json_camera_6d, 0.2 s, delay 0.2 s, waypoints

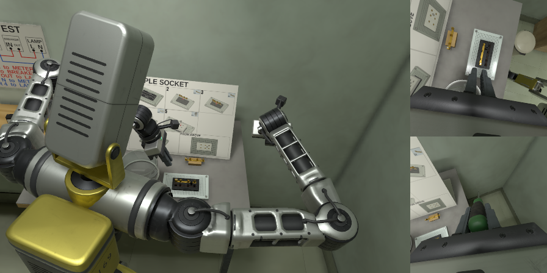R 213 -2 1015, 17 17 97, 98 9 -18, 29. L -128 85 1084, 35 69 63, -2 68 -73, 10. Base. Camera 925, 8 -73 -68
{"right": {"position": [0.213, -0.002, 1.015], "rotation": [0.117, -0.982, 0.151, 0.979, 0.088, -0.184], "gripper": 0.029}, "left": {"position": [-0.128, 0.085, 1.084], "rotation": [0.938, -0.242, -0.249, -0.020, 0.679, -0.734], "gripper": 0.010}, "base": [0.000, 0.000, 0.000]}

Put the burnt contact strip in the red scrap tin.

{"right": {"position": [0.212, -0.002, 1.015], "rotation": [0.116, -0.982, 0.150, 0.979, 0.088, -0.184], "gripper": 0.000}, "left": {"position": [-0.106, 0.140, 1.097], "rotation": [0.937, -0.250, -0.244, -0.011, 0.678, -0.735], "gripper": 0.010}, "base": [0.000, 0.000, 0.000]}
